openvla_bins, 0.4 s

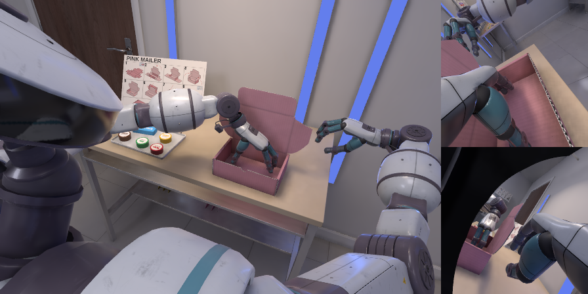R 371 -11 906, -62 38 68, -60 -79 -11, 31, tips 21 33 153, 30 84 155, 5 84 154. L 121 66 967, -3 81 59, -96 -18 20, 119, tips 21 14 152, 30 -129 154, 6 -130 155. Base. Camera 1445, 4 -81 -58

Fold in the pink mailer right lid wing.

107 118 139 127 128 129 67 128 128 128 128 128 128 128 128 128 128 128 128 128 128 128 255 128 128 128 128 128 128 128 128 128 128 128 128
